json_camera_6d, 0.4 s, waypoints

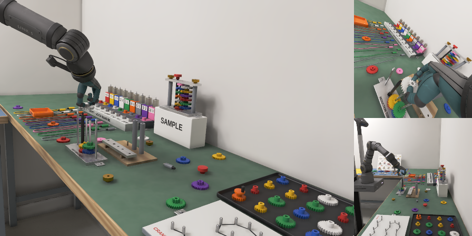R -274 -32 917, -26 91 31, 45 -17 88, 6, tips 14 25 91, 15 51 92, 6 37 56. Base. Camera 333, 7 -97 -22
{"arm": {"position": [-0.274, -0.032, 0.917], "rotation": [-0.854, -0.370, 0.367, 0.449, -0.166, 0.878], "gripper": 0.006, "thumb": [0.014, 0.025, 0.091], "index": [0.015, 0.051, 0.092], "middle": [0.006, 0.037, 0.056]}, "base": [0.000, 0.000, 0.000]}

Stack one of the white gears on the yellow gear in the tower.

{"arm": {"position": [-0.272, -0.019, 0.916], "rotation": [-0.849, -0.370, 0.377, 0.459, -0.163, 0.873], "gripper": 0.003, "thumb": [0.014, 0.026, 0.090], "index": [0.015, 0.049, 0.091], "middle": [0.006, 0.037, 0.057]}, "base": [0.000, 0.001, 0.000]}
